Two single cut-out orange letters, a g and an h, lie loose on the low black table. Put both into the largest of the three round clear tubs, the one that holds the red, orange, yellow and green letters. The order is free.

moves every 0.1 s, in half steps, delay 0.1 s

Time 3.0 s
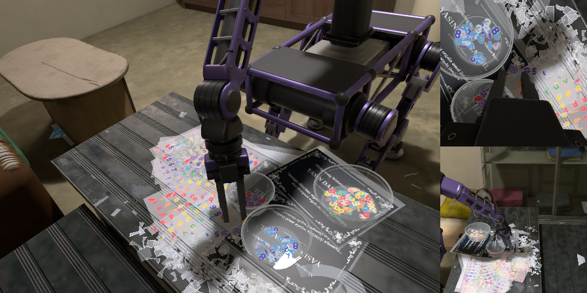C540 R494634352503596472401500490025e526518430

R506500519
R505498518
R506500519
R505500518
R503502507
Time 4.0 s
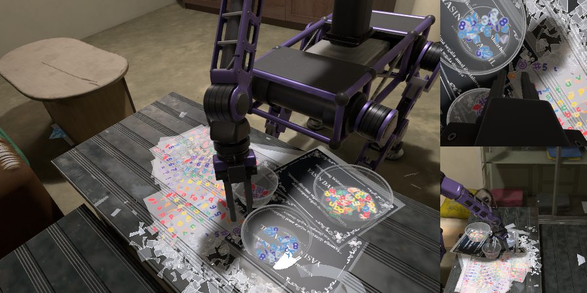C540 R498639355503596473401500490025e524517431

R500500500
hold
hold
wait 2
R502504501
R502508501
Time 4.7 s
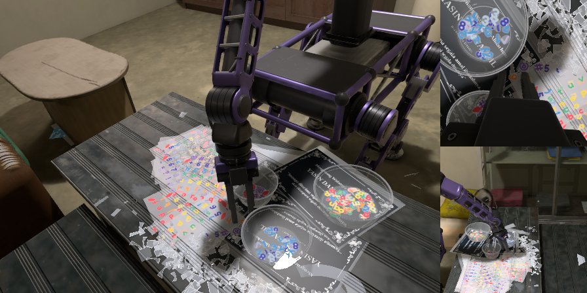C540 R498639355503596472401500490025e525518431

R502510501
R500508500
R500508500
R502510501
R502510501
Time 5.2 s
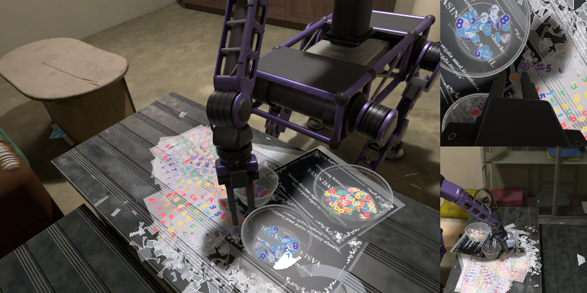C540 R498641355503596472401500490025e526521431

R500500500
hold
hold
hold
hold
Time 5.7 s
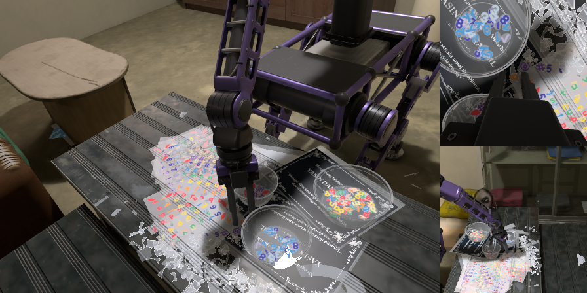C540 R498641355503596472401500490025e526521431

hold
R500502500
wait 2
R503500499
R503498499
R501498498
hold
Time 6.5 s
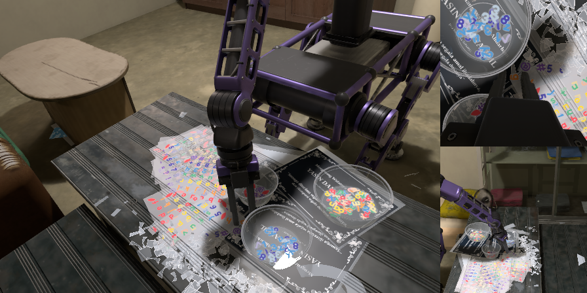C540 R499641355503596473401500490025e526521431

R501502498
R501504498
hold
hold
R500502500500500500476
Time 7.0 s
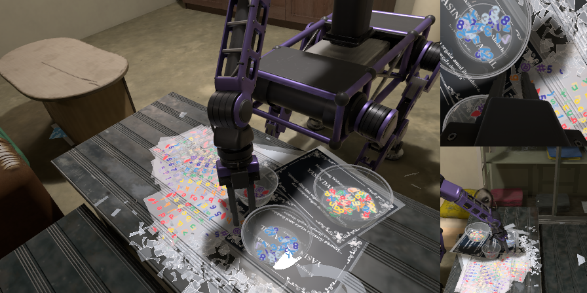C540 R499641355503596472401500490025e527522431

hold
hold
hold
hold
hold
R501484503
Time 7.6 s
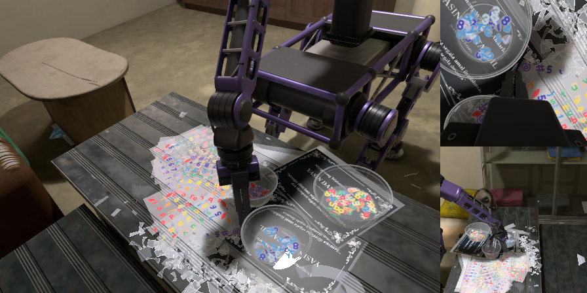C540 R499641355503596472401500490001e527522431

R499464504
R498438511
R501430520
R497434522
R500452514
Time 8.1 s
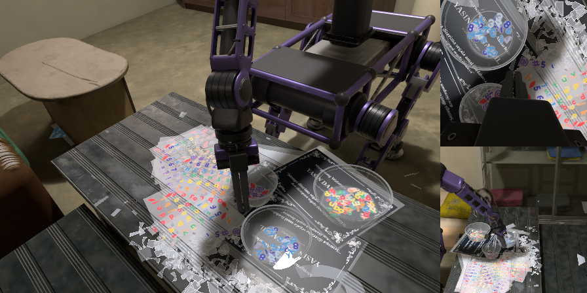C540 R498630357502596472401499490001e519504431

R500474507
hold
hold
hold
R524500500501502498500
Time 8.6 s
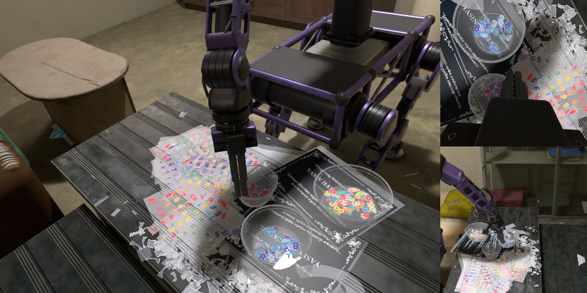C540 R498623359502596472401500490001e517496432

R554498498501506498500
R579496498503508499500
R590494499504510501500
R599496497504512501500
R600496499503512499500
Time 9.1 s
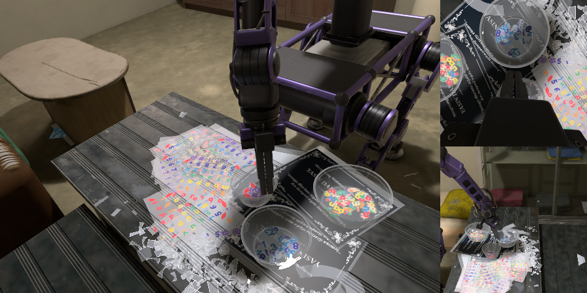C540 R514623359501597474400500496001e524488424

R602496500503510499500
R602496500506510499500
R602496500506512499500
R598500499503512499500
R588520499503510499500
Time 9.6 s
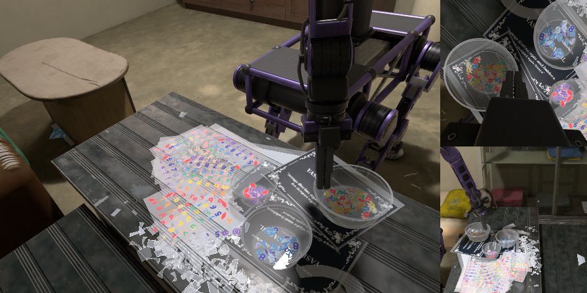C540 R541621359499597477400500507001e546479410

R572540501503508499500
R545556502503504499500
R522562500
R507558500
R503546499
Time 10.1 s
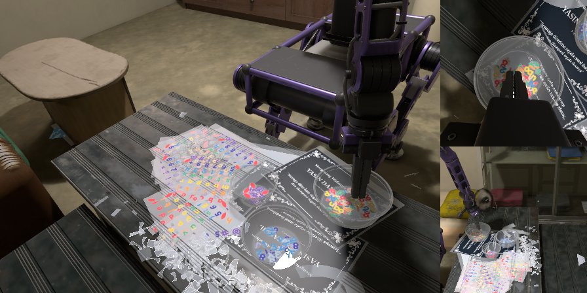C540 R556632359498598480401500512001e562488404

R500526500
hold
hold
hold
R500500500500500500519
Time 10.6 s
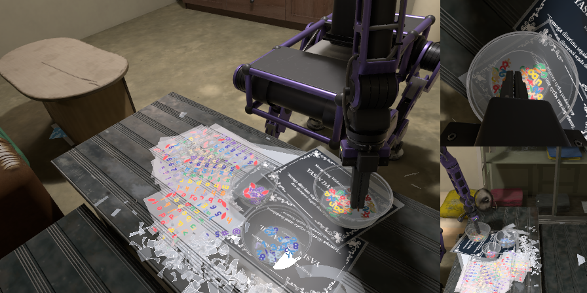C540 R557639359498598479401500512001e562494405

hold
hold
hold
hold
hold
R498468499
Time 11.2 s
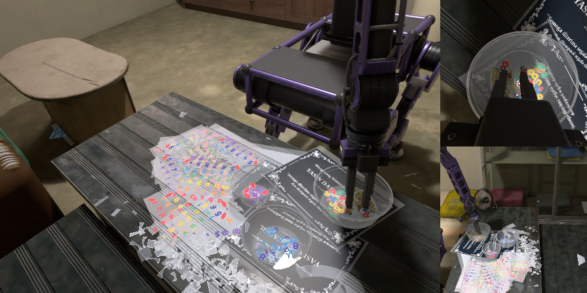C540 R557639359498598479401500512020e562494405

R493438500
R471420500499504502500
R444426503500508500500
R416446503498512499500
R396474504497516501500
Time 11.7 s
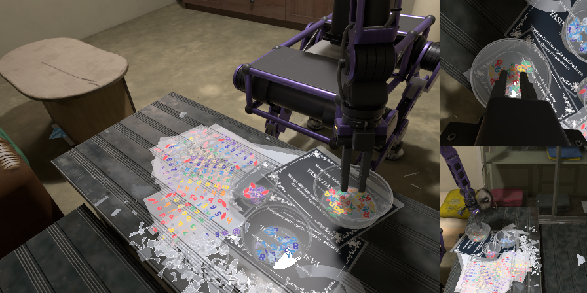C540 R550624359497598479401500515020e558480406

R386492504496518502500
R383498505497518501500
R383500505497518501500
R385500506496518502500
R385500506496518502500
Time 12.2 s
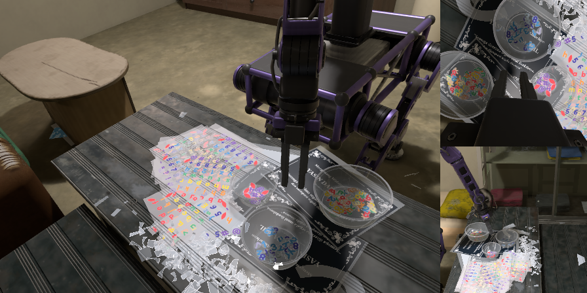C540 R520620360493597477405500531020e539480414

R386502504497518501500
R402522498497512501500
R420542493499506502500
R450562488
R476570481
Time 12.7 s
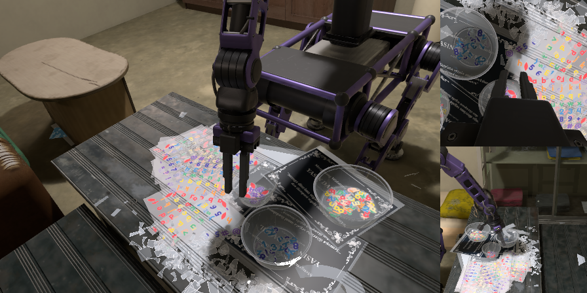C540 R493625360489596476410500543020e526493422

R490564483
R495548487
R498526492
R499510497
hold
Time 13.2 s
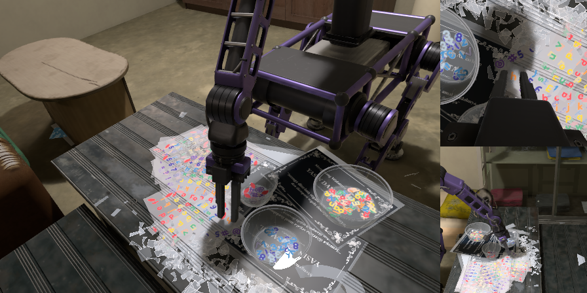C540 R489639357489596476409500543020e530516426

hold
hold
hold
R500502500
R500506500
R500508500
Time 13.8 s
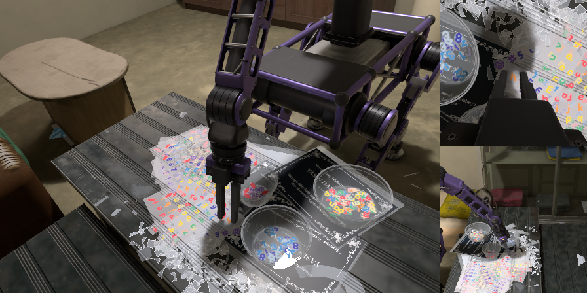C540 R489639356489596476410500543020e530516426

R499508497
R499510497
R500510500
R500508500
R500500500
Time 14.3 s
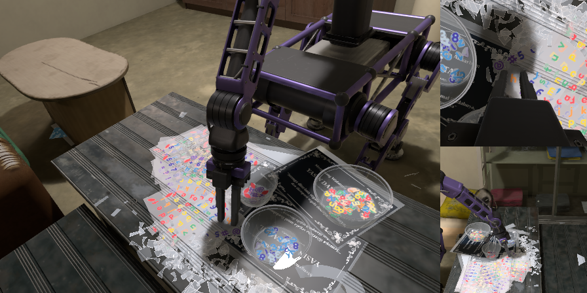C540 R489641356489596476409500543020e531521427

R502500501
hold
hold
hold
hold
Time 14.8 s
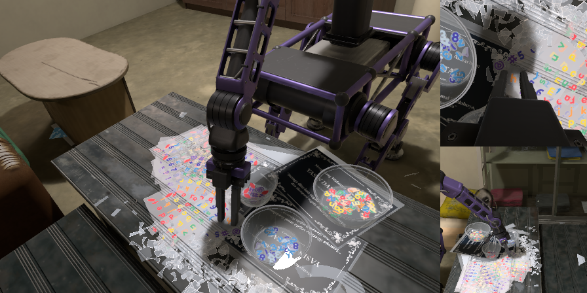C540 R489641356489596476409500543020e531521427

R500502500
R500506500
hold
hold
hold
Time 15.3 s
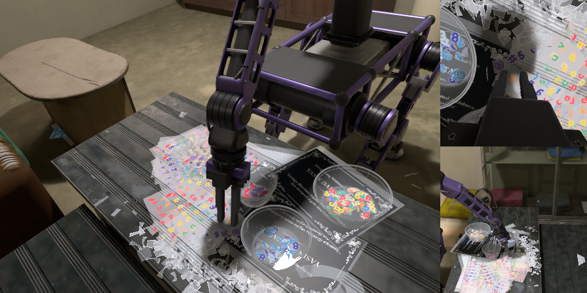C540 R489641356488596476410500543020e531521427

hold
hold
hold
R502506501500500500490
R502506501500500500490
R502506501500500500493
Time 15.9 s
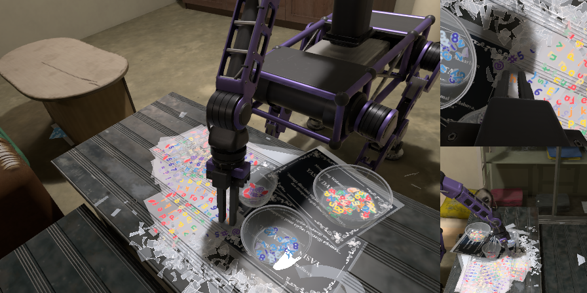C540 R489641356488596476410500543011e531521427

R501506503500500500495
hold
R503506502500500500495
hold
hold
